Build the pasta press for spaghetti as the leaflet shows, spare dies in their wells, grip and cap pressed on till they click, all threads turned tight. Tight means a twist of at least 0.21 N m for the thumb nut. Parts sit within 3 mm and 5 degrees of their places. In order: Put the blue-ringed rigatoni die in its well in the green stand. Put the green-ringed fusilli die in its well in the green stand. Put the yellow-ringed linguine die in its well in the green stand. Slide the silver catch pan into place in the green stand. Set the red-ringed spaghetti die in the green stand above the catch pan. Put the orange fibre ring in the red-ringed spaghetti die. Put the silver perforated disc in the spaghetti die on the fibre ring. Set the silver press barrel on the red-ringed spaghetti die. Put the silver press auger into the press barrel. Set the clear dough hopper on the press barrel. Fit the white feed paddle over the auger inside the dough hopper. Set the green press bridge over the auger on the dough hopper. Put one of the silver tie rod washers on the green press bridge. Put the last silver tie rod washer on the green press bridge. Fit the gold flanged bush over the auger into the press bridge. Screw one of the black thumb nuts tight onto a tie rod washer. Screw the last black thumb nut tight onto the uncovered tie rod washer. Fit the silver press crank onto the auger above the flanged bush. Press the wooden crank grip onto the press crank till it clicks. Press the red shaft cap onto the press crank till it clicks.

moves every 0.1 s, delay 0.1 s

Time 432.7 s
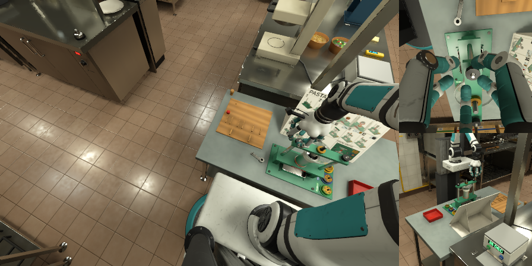C561 R606643322501600500599499514039t500472647i526491646m516522647r484523646l473492647e562523250

R491500499500481500500
R491501498500481500500
R491502498500481500500
R491503498500482500500
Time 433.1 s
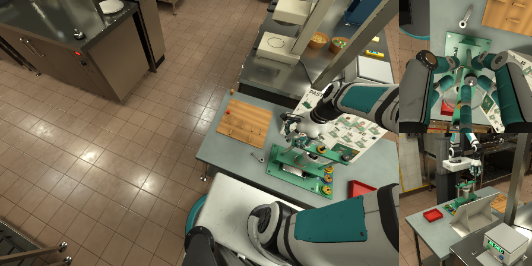C561 R601644321500600500589500545039t500472647i526491646m516522647r484523646l473492647e561523248

R491505499500482500500
R492508499500481500500
R492511499500481501500
R491514498500481501500
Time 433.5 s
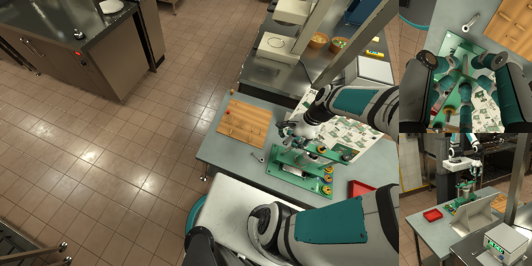C561 R597647321500600500573500568039t500472647i526491646m516522647r484523646l473492647e561523249

R491519498500481500500
R491526498500481500500
R492535499501483500500
R493545499501486500500
